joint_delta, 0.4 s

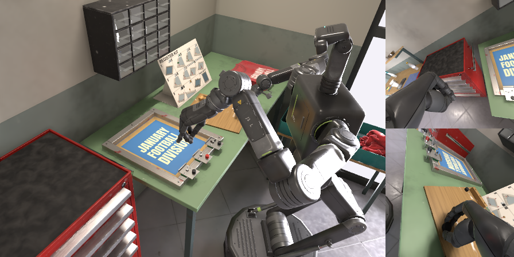R joints 99 128 -127 131 75 -34 -16, 213 -417 24, 0 0 -100, 95 33 0, 16, tips 15 30 124, 24 61 125, 6 60 125, -9 40 59, -21 40 54. L joints 105 49 -63 98 75 -100 44, 502 247 402, 0 0 -100, -100 0 0, 0, tips 13 -49 121, 21 -45 123, 5 -50 125, -12 -51 122, -28 -88 110. Torso joints 286. Base. Camera 515 948 975, -1 -79 -61, -100 -2 5

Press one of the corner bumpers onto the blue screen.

R508488568538500438568485t501513497i499494498m500495498r499501498l500502497 L501500500499500499500501t508467477i498518490m500512494r500500500l500501501 B500500500
